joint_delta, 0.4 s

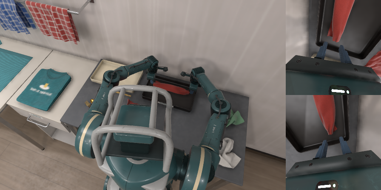R joints 87 12 -107 45 -85 68 -57, 645 -140 73, 15 -1 -99, 99 2 15, 39. L joints 87 13 -106 47 95 -68 -54, 642 138 75, 15 0 -99, -99 -3 -15, 39. Torso joints 449. Base. Camera -156 -101 1122, 52 21 -83, 34 -94 -3

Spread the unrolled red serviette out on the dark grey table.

R537529507574509544444493 L541542509600506455641493 B500500500
